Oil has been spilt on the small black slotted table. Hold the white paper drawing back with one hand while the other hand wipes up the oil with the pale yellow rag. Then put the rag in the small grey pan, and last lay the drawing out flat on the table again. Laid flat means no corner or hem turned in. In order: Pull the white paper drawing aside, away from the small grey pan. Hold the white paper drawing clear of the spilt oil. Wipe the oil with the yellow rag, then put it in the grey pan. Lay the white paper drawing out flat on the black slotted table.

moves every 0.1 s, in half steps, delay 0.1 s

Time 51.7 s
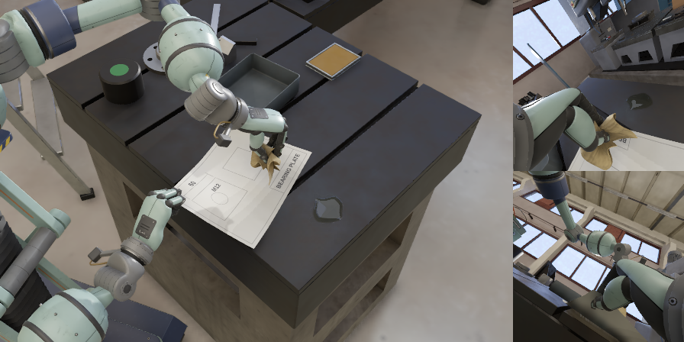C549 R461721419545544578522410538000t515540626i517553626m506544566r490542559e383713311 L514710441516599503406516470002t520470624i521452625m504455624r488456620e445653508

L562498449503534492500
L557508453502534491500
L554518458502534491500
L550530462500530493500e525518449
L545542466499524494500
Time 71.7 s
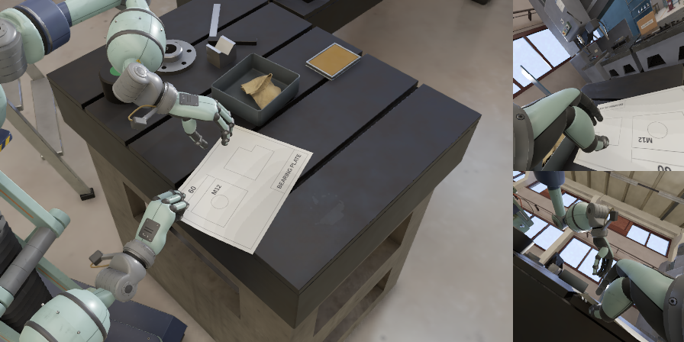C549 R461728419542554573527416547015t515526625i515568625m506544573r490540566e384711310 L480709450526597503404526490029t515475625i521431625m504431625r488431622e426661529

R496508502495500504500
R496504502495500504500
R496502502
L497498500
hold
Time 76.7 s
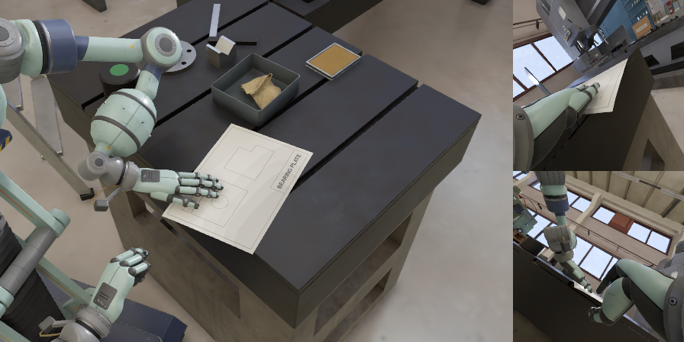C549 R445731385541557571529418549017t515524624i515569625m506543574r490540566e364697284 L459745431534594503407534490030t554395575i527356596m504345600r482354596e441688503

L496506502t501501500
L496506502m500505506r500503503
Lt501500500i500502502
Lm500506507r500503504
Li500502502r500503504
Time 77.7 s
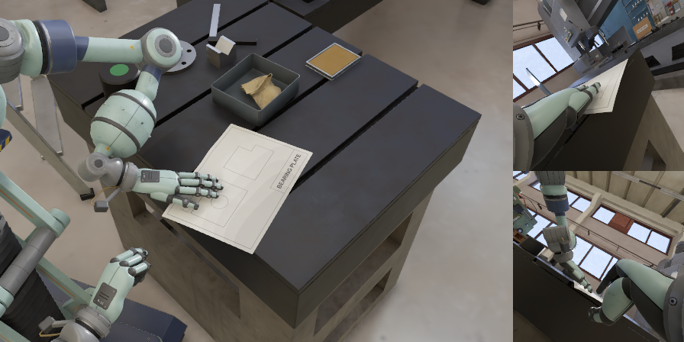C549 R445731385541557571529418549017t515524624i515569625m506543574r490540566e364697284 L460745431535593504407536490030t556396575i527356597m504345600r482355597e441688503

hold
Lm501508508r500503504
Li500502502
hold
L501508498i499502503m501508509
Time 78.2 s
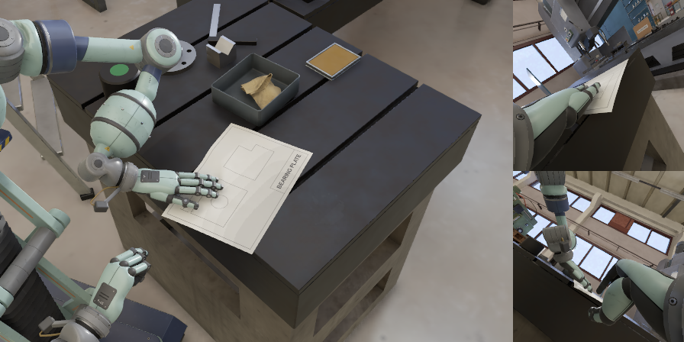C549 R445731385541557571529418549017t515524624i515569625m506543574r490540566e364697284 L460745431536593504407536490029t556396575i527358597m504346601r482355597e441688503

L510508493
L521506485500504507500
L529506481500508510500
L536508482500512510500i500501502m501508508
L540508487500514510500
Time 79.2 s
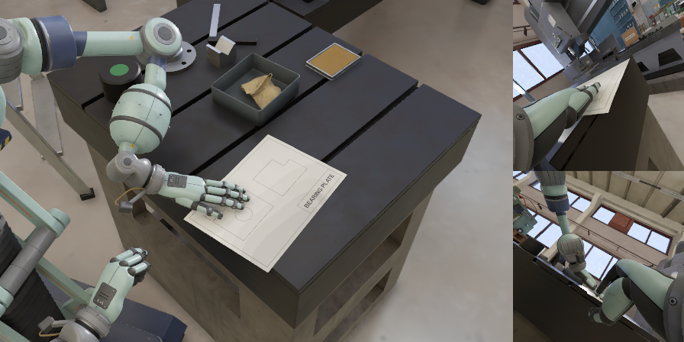C549 R445731385541557571529418549017t515524624i515569625m506543574r490540566e364697284 L474745425535594499406535501030t556396575i527357597m505346601r482356598e442683505

L499510502501502508500
Li500500499
hold
L498508503r501503504
L502508507
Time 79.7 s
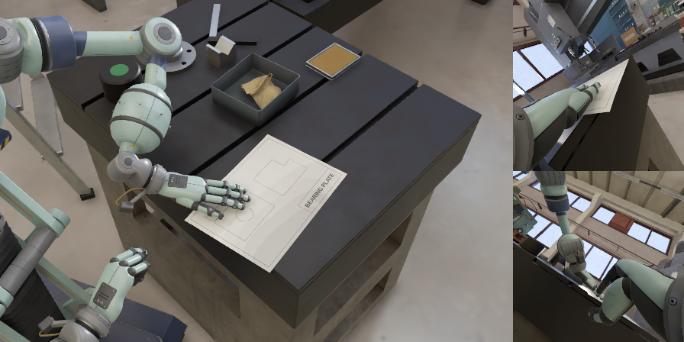C549 R445731385541557571529418549017t515524624i515569625m506543574r490540566e364697284 L474745425535594500406535502029t556396575i527357597m505346601r483356598e442683505

L509510514r500501502
L518510523m500509509r500502502
R499500502 L527510535r499501502
L530510540
L532510541498498509500m498509510r498502502
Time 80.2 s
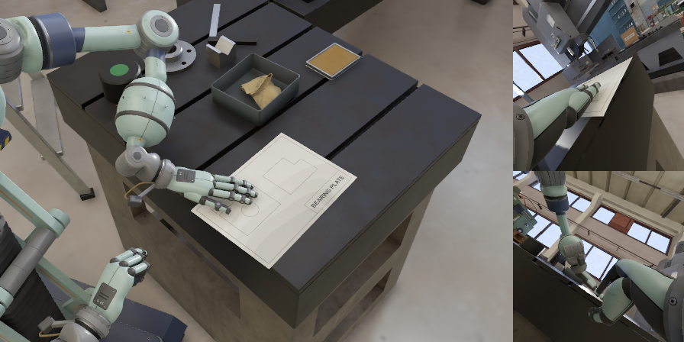C549 R445731384541557571529418549017t515524624i515569625m506543574r490540566e364697284 L479745430535594500406535503030t556396575i527357596m507346601r483355598e440681509

L532508541m497510510r498501501
L532510541m496510511
L532510541r499502502
L532510541
L530510540m496510510
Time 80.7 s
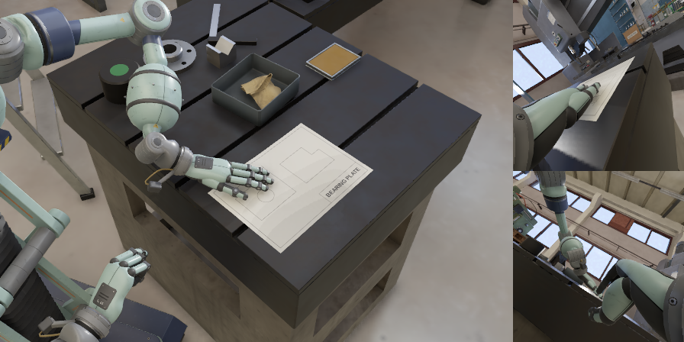C549 R445731384541557571529418549017t515524624i515569625m506543574r490540566e364697284 L488745440534594499406534503030t556396575i527357596m506346601r482355597e435677517

L531510543m496511511r500503502
L531510543
L532510541m496511511
L531510543498496509500
L531510543r501502503
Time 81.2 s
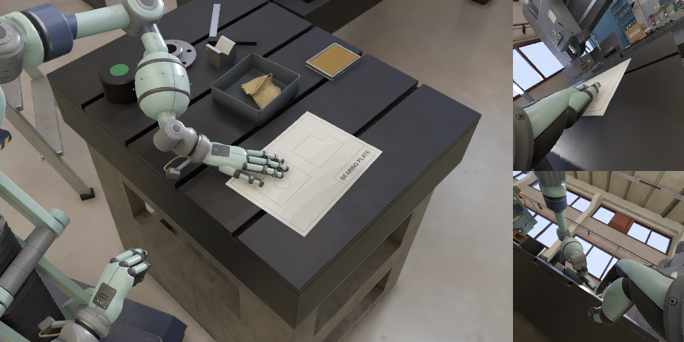C549 R445731384541557571529418549017t515524624i515569625m506543574r490540566e364697284 L497744449534594499406534502030t556396575i527357596m505346601r481356597e431674522

L531512543m496511511
L530512540500498510500
L532510541m496512511r501501502
L531512543
L531512543r502501502
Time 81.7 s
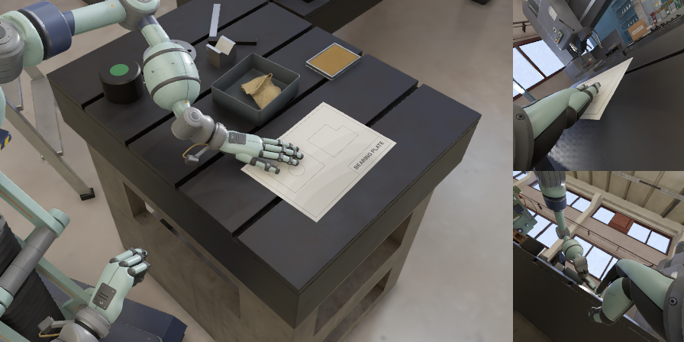C549 R445731384541557571529418549017t515524624i515569625m506543574r490540566e364697284 L506744459534594500406534502030t556396575i527357596m504346602r482356598e428672526

L527512540
L519510529
Lm497512512r501501500
L498512506m497512512r501500500
Lr501501500
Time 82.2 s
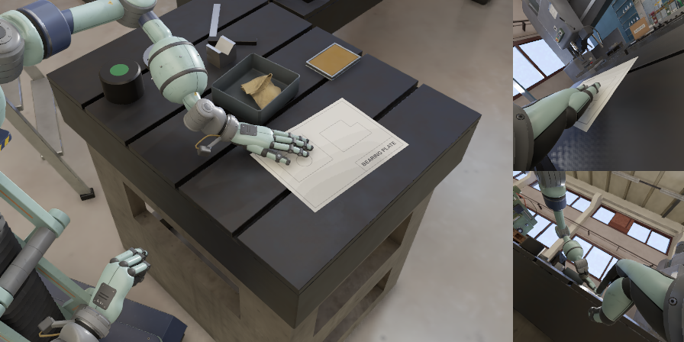C549 R445731384541557571529418549017t515524624i515569625m506543574r490540566e364697284 L511744464534594500406534502029t556396574i527357596m504347602r483356598e426670527

L495510506r500501501
L495496506498498509500m498512512r500501500
L496480505r499500500
L498466503
L495458504m499507506r499499499
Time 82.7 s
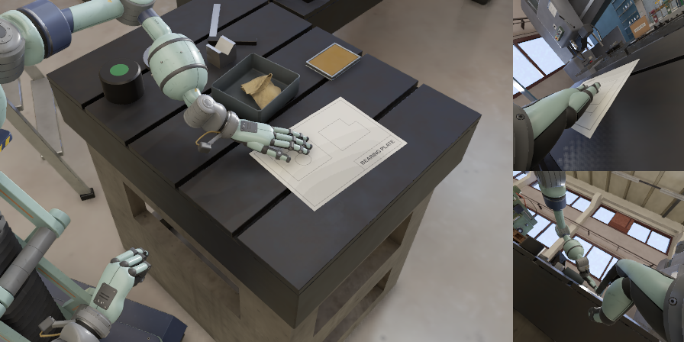C549 R445731385541557571529418549017t515524624i515569625m506543574r490540566e364697284 L511741465532595500405532501026t556396575i527357596m502353609r483356598e426669528

L491450508m501500500
L483444513m502493494
L471436526m502491491
L459430535m502492492
L453426540m501495495
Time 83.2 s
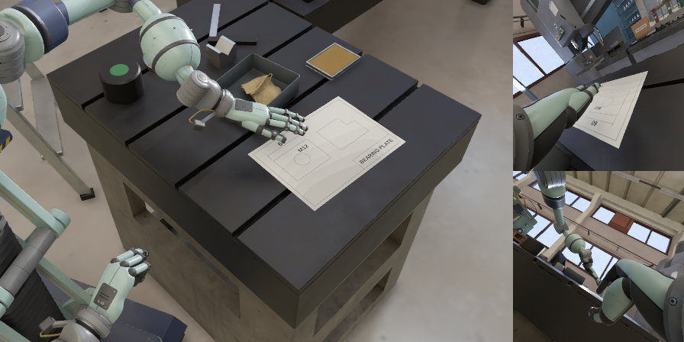C549 R445731385541557571529418549017t515524624i515569625m506543574r490540566e364697284 L507727469530595500405530501028t556396574i527357596m504350606r482355597e420664533

L452426542
L453426540
L453426540m500500499
L455426541
L456430540m500500499
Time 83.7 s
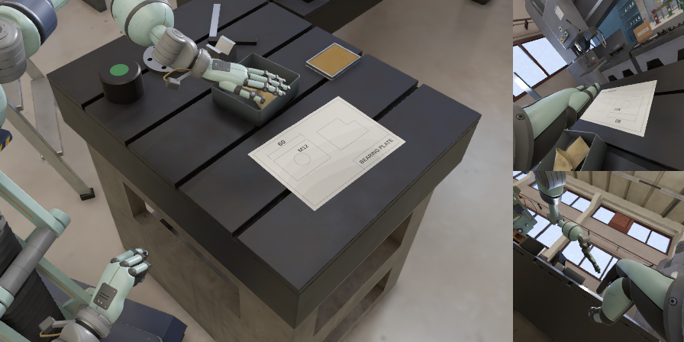C549 R445731385541557571529418549017t515524624i515569625m506543574r490540566e364697284 L494707479530595500405530500029t556396574i527357596m504347602r482355597e402656542

L471454526
hold
hold
hold
hold
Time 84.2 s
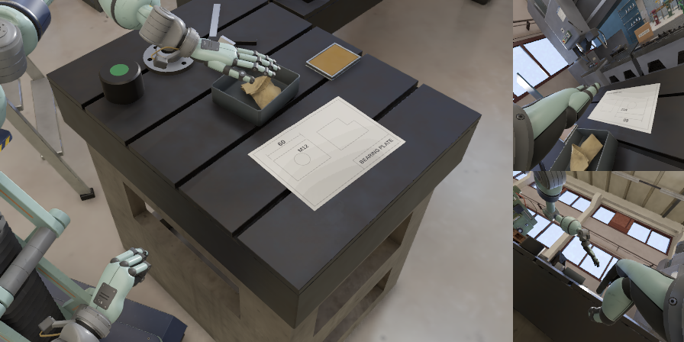C549 R445731385541557571529418549017t515524624i515569625m506543574r490540566e364697284 L490700483530596499404530501029t556396574i527357596m504347602r482355597e392654545

hold
hold
L496498502
hold
hold
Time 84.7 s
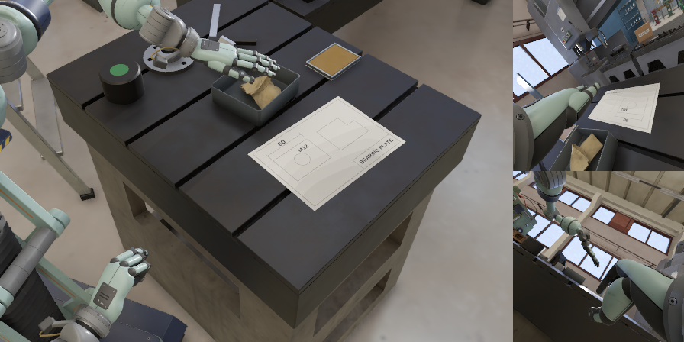C549 R445731385541557571529418549017t515524624i515569625m506543574r490540566e364697284 L489700483530596499404530500029t556396574i527357596m504347602r482355597e392654545

hold
hold
hold
hold
hold
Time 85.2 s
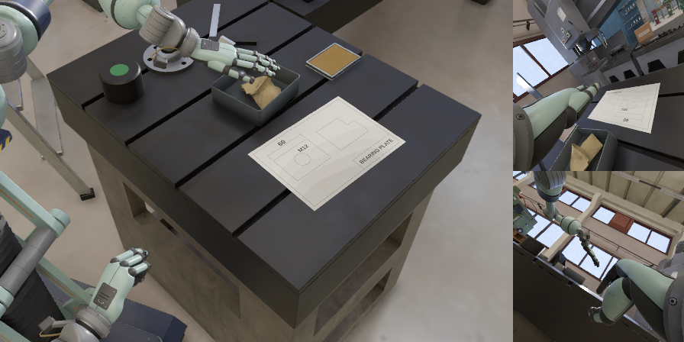C549 R445731385541557571529418549017t515524624i515569625m506543574r490540566e364697284 L489700483530596499404530500029t556396574i527357596m504347602r482355597e392654545

hold
hold
hold
hold
hold
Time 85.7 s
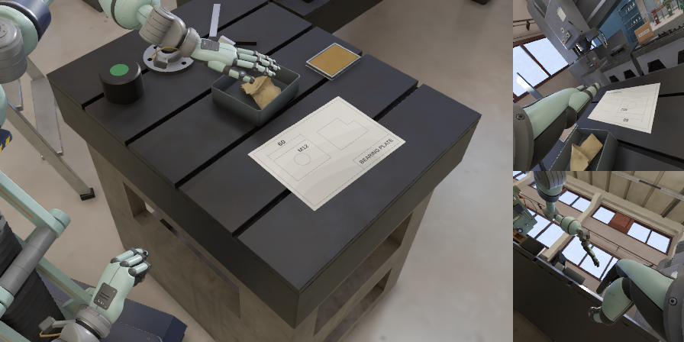C549 R445731385541557571529418549017t515524624i515569625m506543574r490540566e364697284 L490700483530596499404530500029t556396574i527357596m504347602r482355597e392654545

done
